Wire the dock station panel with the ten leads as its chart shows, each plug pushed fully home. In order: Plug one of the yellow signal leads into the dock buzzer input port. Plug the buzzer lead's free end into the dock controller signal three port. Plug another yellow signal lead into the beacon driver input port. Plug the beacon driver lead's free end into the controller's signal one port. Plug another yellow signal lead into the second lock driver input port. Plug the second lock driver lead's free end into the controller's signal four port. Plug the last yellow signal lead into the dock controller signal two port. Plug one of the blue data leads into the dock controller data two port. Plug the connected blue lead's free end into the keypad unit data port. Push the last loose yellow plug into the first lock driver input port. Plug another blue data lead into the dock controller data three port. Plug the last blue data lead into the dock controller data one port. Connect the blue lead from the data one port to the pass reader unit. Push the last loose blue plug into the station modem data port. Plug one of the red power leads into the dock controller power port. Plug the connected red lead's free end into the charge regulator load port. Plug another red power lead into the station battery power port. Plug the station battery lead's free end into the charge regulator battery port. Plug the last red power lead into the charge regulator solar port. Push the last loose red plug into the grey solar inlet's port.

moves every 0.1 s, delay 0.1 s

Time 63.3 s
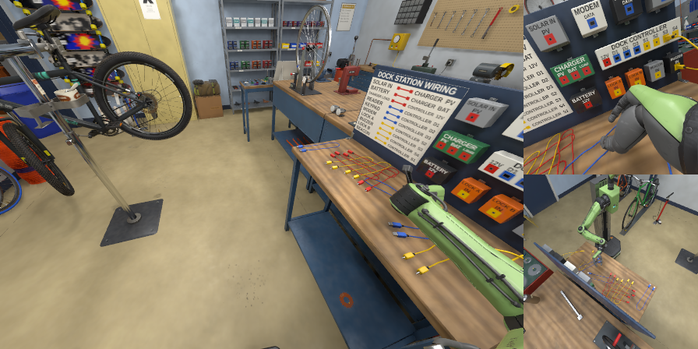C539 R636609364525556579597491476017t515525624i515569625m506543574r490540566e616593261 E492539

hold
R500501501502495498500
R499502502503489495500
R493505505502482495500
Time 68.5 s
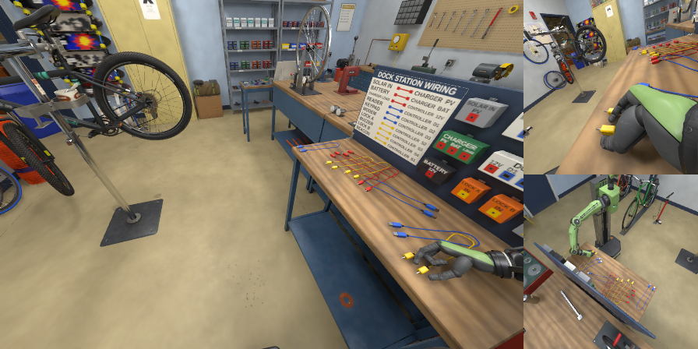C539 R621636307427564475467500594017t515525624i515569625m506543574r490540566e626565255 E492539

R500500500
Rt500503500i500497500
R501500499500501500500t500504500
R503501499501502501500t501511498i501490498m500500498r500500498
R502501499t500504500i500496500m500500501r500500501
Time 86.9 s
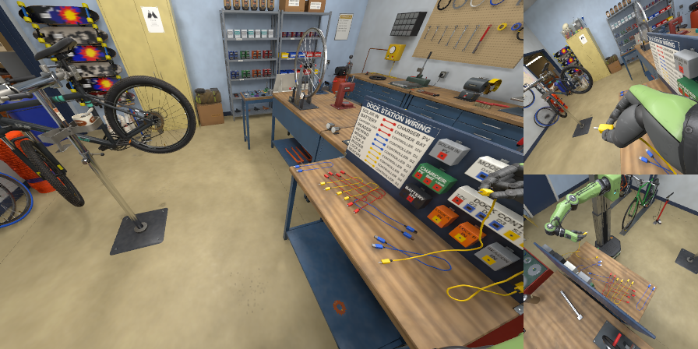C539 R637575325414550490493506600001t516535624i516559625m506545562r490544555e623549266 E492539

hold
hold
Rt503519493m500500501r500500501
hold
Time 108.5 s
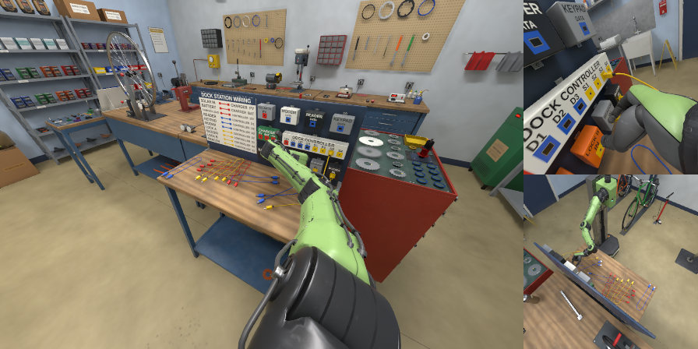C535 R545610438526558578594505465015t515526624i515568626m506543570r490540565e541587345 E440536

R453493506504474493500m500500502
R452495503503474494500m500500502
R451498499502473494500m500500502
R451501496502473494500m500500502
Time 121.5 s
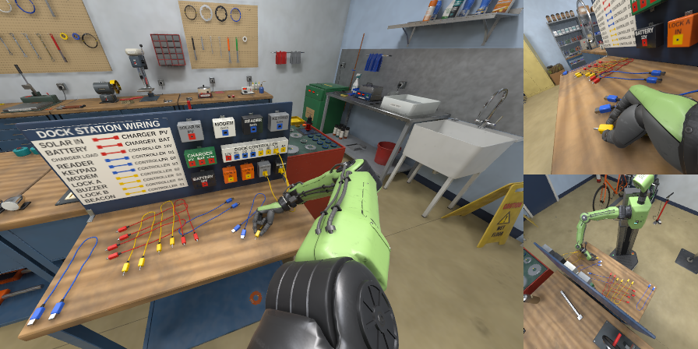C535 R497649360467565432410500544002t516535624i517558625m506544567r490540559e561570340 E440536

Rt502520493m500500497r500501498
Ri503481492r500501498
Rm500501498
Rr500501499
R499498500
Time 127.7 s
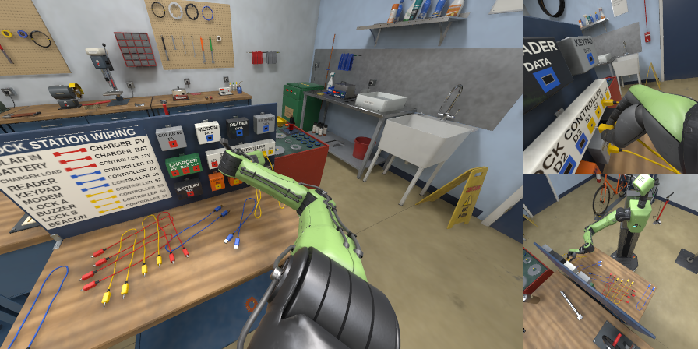C535 R487598412475565572592492539002t517535624i516558625m507546562r490543556e540596342 E440536

hold
hold
hold
hold
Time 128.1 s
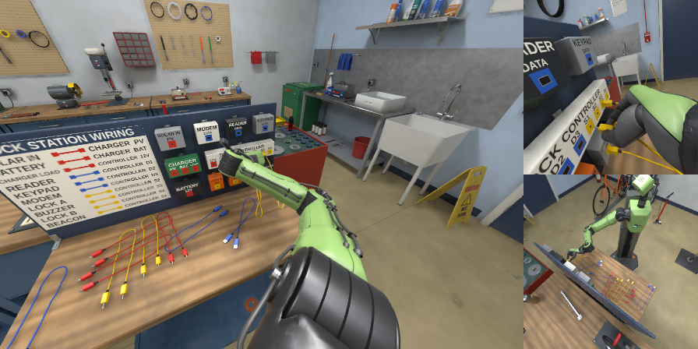C535 R487599412475565572592492539002t517535624i516558625m507546562r490543556e540595341 E440536

hold
hold
B500500500
hold
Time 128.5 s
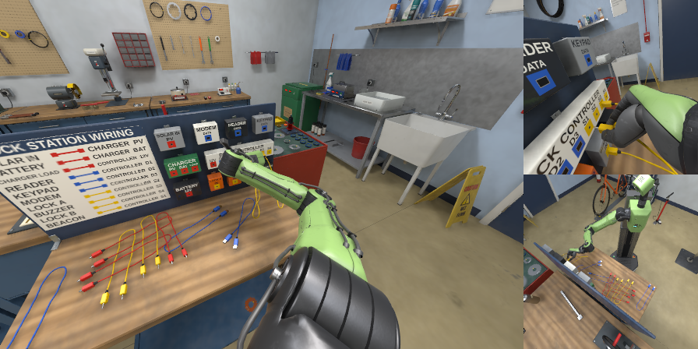C535 R487599412475565572592492539002t517535624i516558625m507546562r490543556e540595341 E440536

hold
Rt500520493
hold
hold
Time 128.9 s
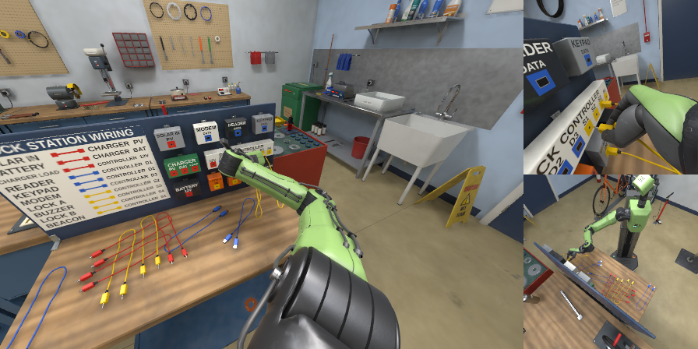C535 R487598412475565572592492539002t516535624i516558625m507546562r490543556e540595341 E440536

hold
R500499500498500499500
R499498504490500495500
R498497508483500492500
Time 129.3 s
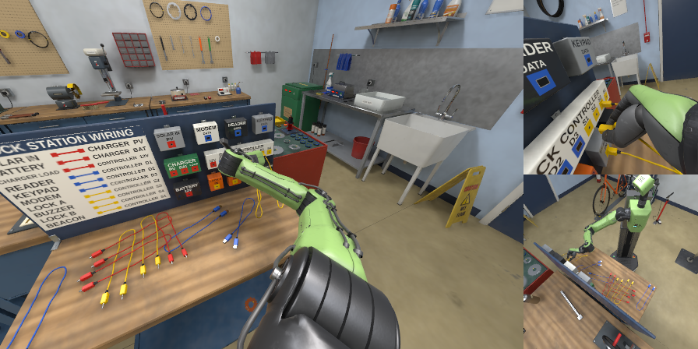C535 R487598412476566571592492539002t515535624i516558625m507546562r490543556e539596342 E440536

R497498507487499494500
R498499505495499498500
R499500504499500501500
R500500503
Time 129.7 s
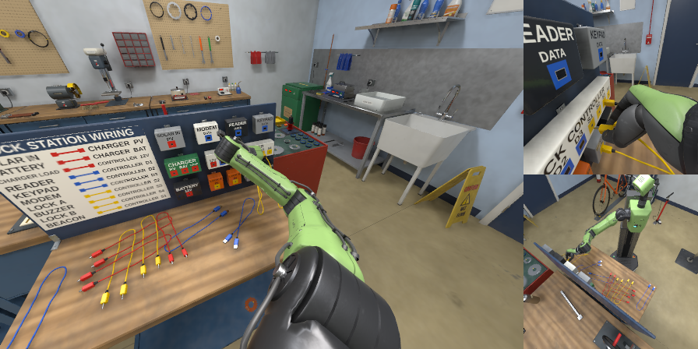C535 R487598415481579559591492541002t515535624i516558625m507546562r490543556e531596343 E440536

R499499503
R498499503
R498500502500500501500t503522491i504479491
Rt504526489i505475488
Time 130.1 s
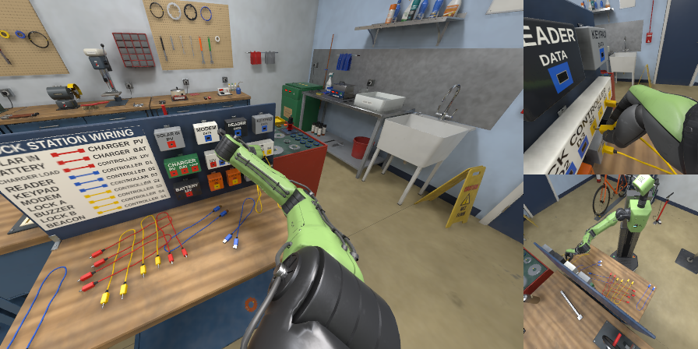C535 R486598416480579558591493541002t514535624i516558625m507546562r490543556e529596344 E440536

Rt505530486i506471485
Rt506534483i507467482
Rt507537480i508464478
R500501501t507538479i508463477
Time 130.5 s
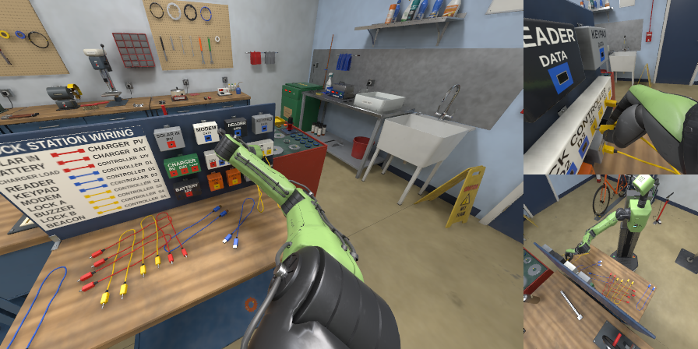C535 R486598416479579558591494541001t514536624i516558625m507546562r490543556e529597344 E440536

R500501499501500499500t507535482i508466480
R501501497t506532484i507468482
R502500495501500498500t506528487i506472486
R503499493t504521492i504479491m500500499r500501499
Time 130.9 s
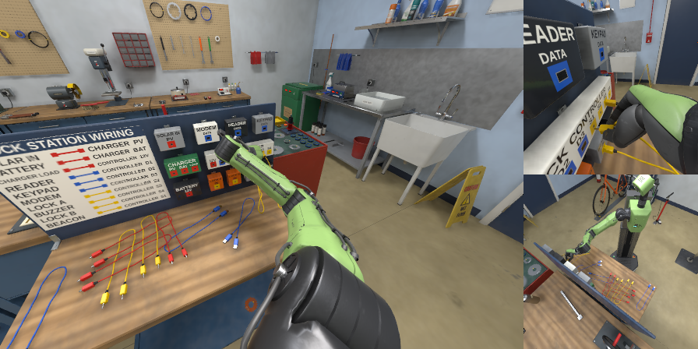C535 R487598415480578559591493541001t515536624i516558625m507546562r490543556e530597343 E440536

R503499493500500498500t503513495i502487495
R502500494t502512496i502488496
R501500497500500499500m500500501
Rr500499501
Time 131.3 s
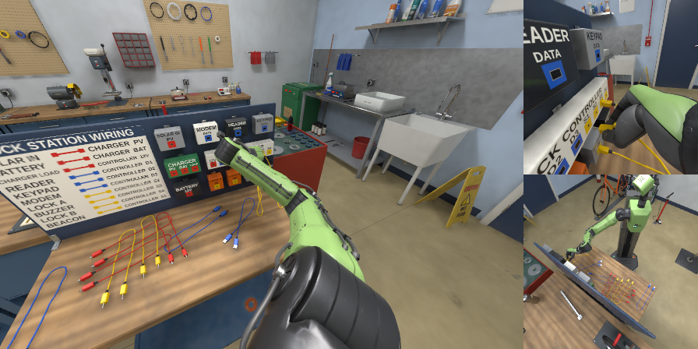C535 R488598413482578559591490541002t516535624i516558625m507546561r490544555e532596343 E440536

hold
R500500499
hold
Rt501512497i502488496
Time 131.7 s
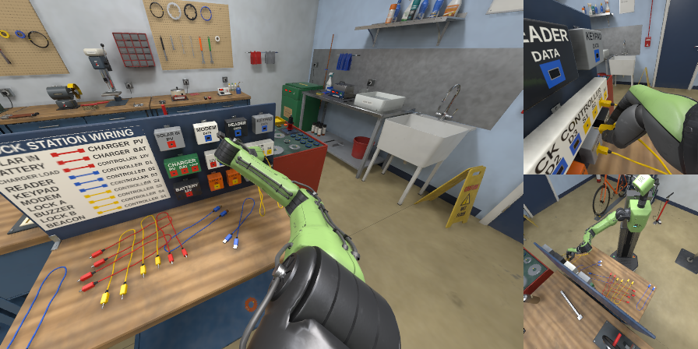C535 R488598413482579559591489541003t516534624i516558625m507546562r490543556e532596343 E440536

hold
hold
Rt502512496
hold
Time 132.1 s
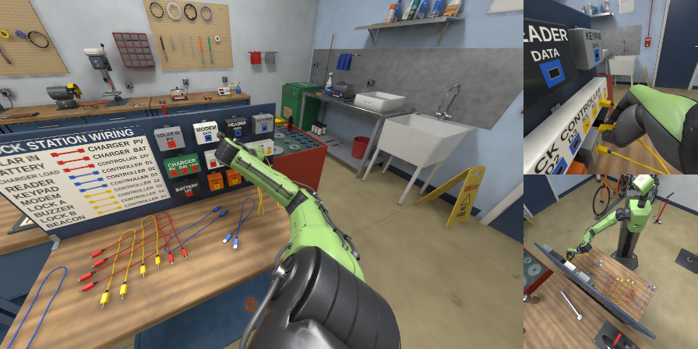C535 R488598413482579559591489541003t516534624i516558625m507546562r490543556e532596343 E440536

hold
hold
hold
hold
hold
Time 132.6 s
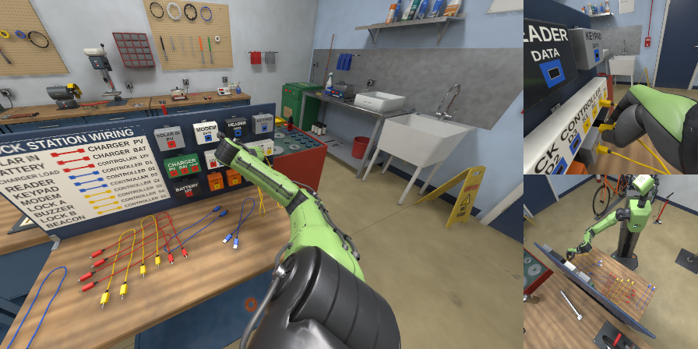C535 R488598413482579559591489541003t516535624i516559625m507546562r490543556e532596343 E440536

R499498503500500501500
R498497505t501517494i503482493
R498498505500500501500t502519493i504480492
R498499505500500501500t502520492i504479491
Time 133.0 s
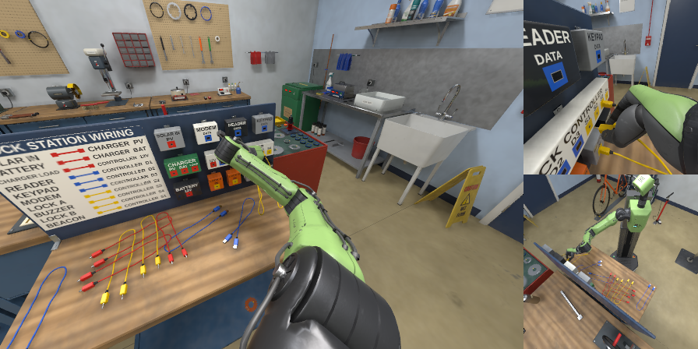C535 R487598414481578559591491541002t516535624i516558625m507546562r490543556e531596343 E440536

R498499504499500501500
R498500503499500501500
R498500503500500501500i498479491
R499499503t506519493i498479490
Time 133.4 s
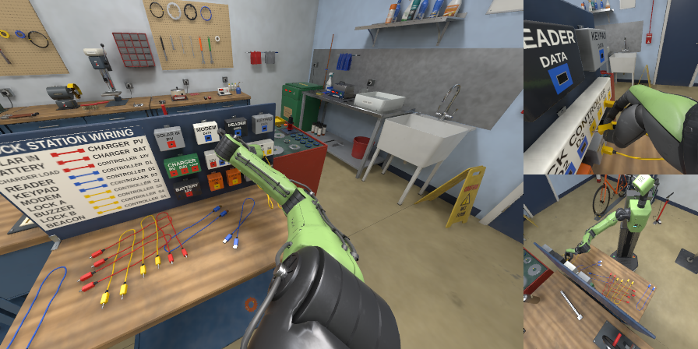C535 R487598416480579558591492541000t514536623i522558626m507546562r490543556e530596343 E440536

hold
R500500501500500500500t509519493
Rt508523491
Rt509527488i505474488
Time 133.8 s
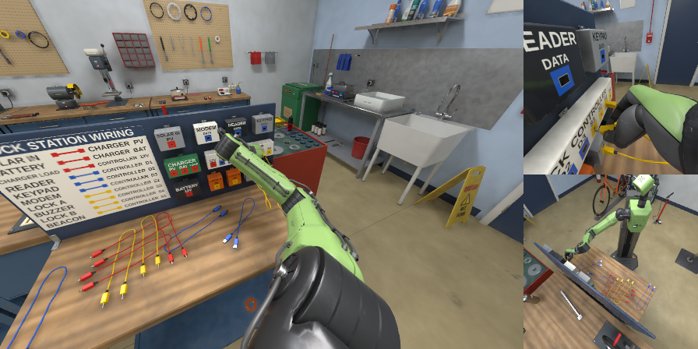C535 R486597416480579558591493541002t514535624i516558625m507546562r490543556e529596344 E440536

R500501501t509531486i506470485
Rt509535482i507467481
Rt509538480i508464478
Rt510541476i509461474
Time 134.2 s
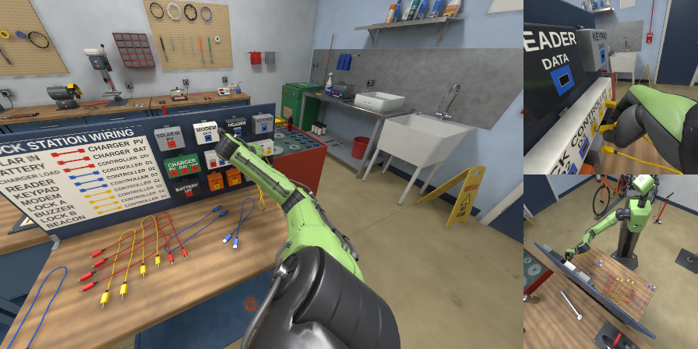C535 R486597416480579558591493541001t514536624i516558625m507546562r490543556e529596344 E440536

Ri509460474
hold
R500500500t510538479i509462477
R501500498t510537480i508463478
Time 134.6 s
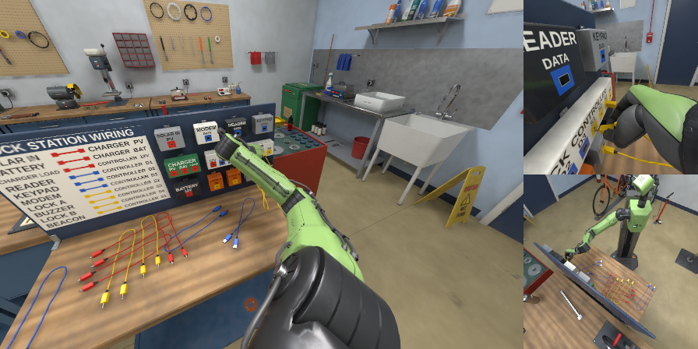C535 R486597416480579558591493541000t514536623i516558625m507546562r490543556e529596344 E440536

R502500495501500499500t510536481i508465479
R503500493501500498500t508535482i508466481
R503500493501500498500t502529486i506471485
R503500494t497521492i504478491m500500499r500501499
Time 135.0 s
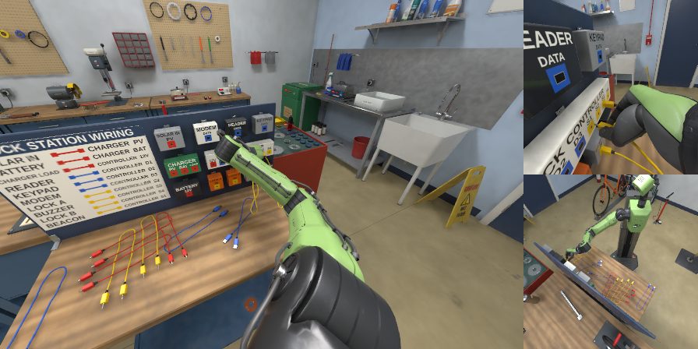C535 R487597414481578559591491541000t524537624i516558625m507546562r490543556e531596343 E440536

R502499495500500499500t494513496i503484494
hold
Rm500500501
R500500500500500500500
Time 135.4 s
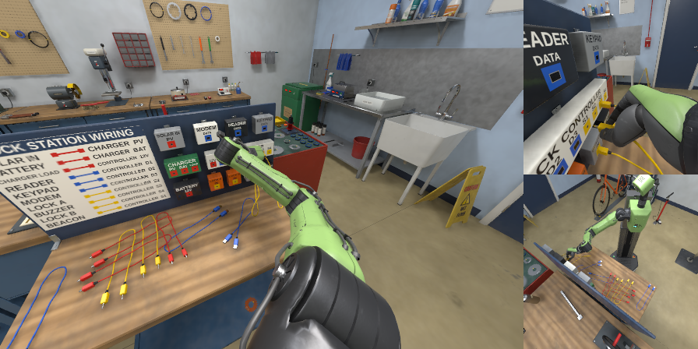C535 R488597412482578560591489541002t520535624i516558625m507546561r490544555e532596343 E440536

hold
hold
hold
hold
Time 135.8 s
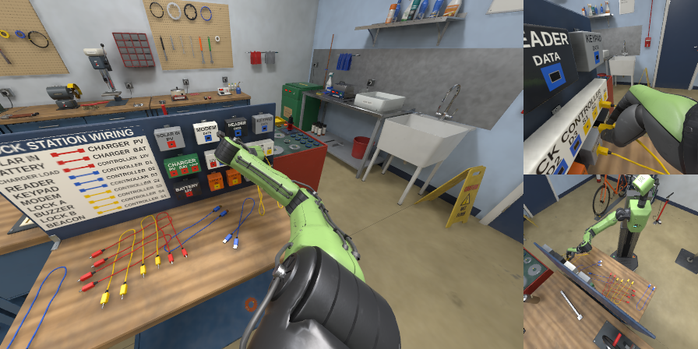C535 R488597413482578560591489541002t518535625i516558625m507546562r490544555e532596343 E440536

hold
hold
hold
Rt499516494r500499501
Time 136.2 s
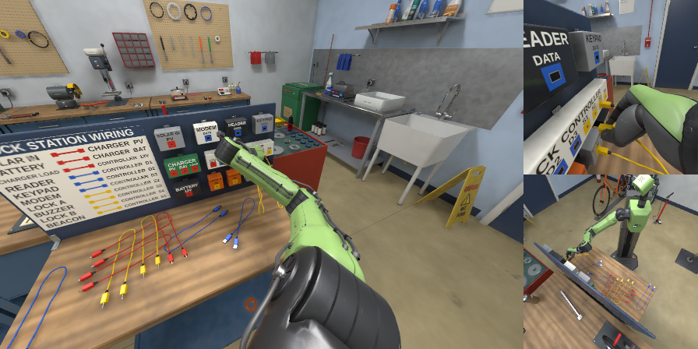C535 R488597413482578560591489541002t518535625i516558625m507546562r490544555e532596343 E440536

hold
hold
hold
hold
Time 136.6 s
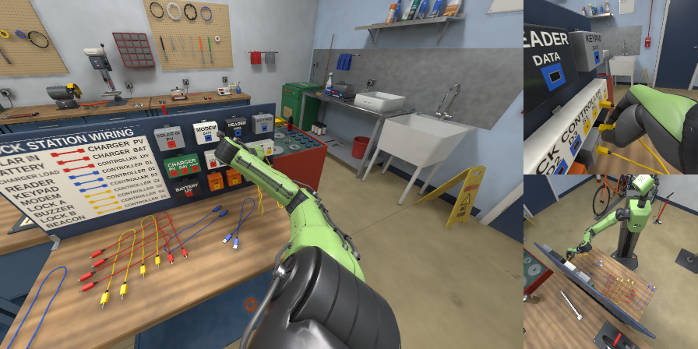C535 R488597413482578560591489541002t517535624i516558626m507546562r490543556e532596343 E440536

hold
hold
hold
R500502503t501518493i503481492
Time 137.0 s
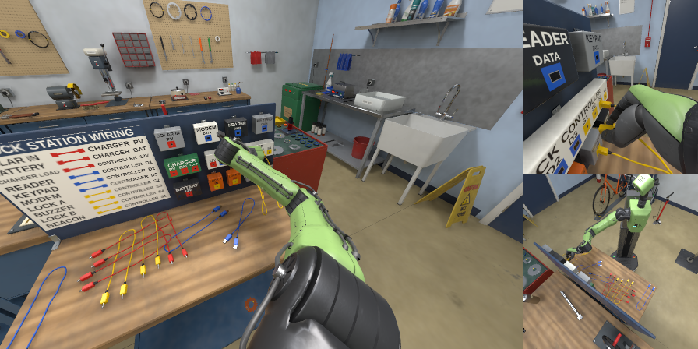C535 R488597413482578560591489541002t516535624i516558626m507546562r490543556e532596343 E440536

R501504506t501520493i503479491
R500503506500500501500
R498501505
R498500504499500501500
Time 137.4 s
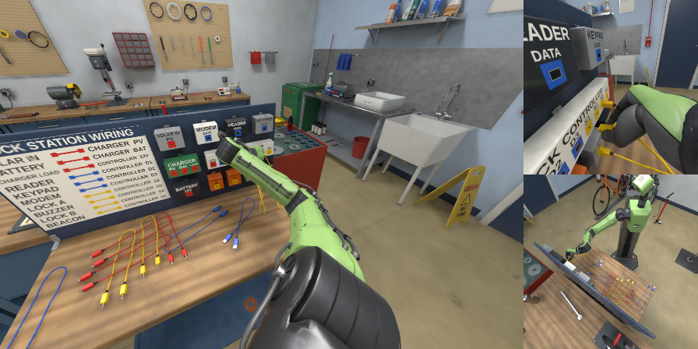C535 R488598415482578560591490541002t516535624i516558625m507546562r490543556e532596343 E440536

R498500504499500501500
R498499503
R499499502500500501500
R499500502t503525490i505475488
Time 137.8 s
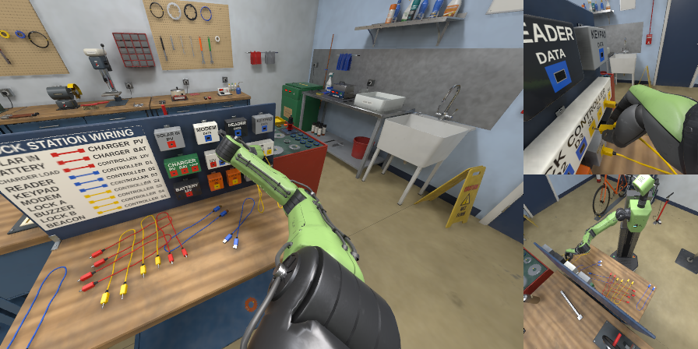C535 R487598416481579559591492541002t516535624i516558625m507546562r490543556e530596343 E440536

Rt504529487i506471485
Rt505533484i507467482
Rt505536481i508464479
Rt506540478i509461475
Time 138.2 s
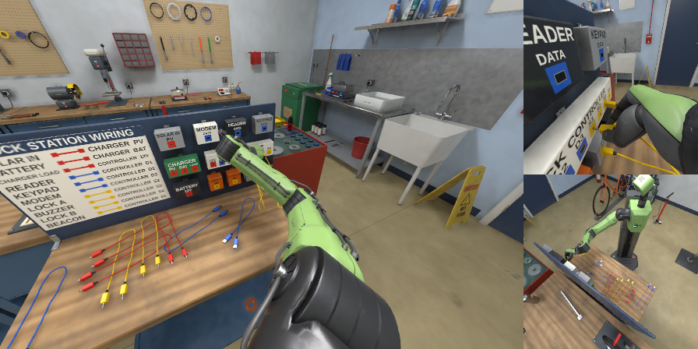C535 R487598417480579559591492541001t516535624i516558625m507546562r490543556e530596344 E440536

Rt506539478
R500501499t505535482i508464479
R501501497501500499500t505532484i507466481
R502501495501500498500t504529487i506470485
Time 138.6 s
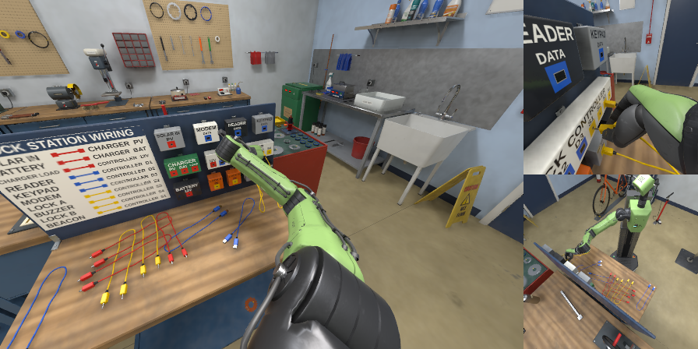C535 R487598416481578559591492541001t516536624i516558625m507546562r490543556e530596343 E440536

R503500493t502521492i504477490m500500499r500501499
R503499493500500498500t501513496i502485495
R502499494t501512496i502486494
R501500496500500499500i501486495
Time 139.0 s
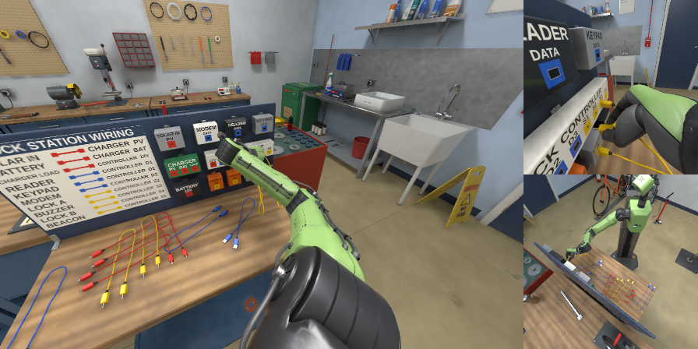C535 R488598413483578560591489541002t516535624i516558626m507546562r490544555e532596343 E440536

Rm500500501r500499501
hold
hold
hold
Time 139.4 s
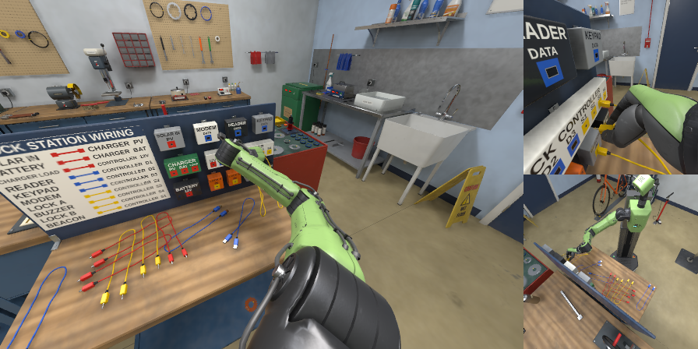C535 R489599413483578560591488541003t516534624i516558625m507546562r490543556e533596343 E440536

Ri502487495
hold
hold
hold
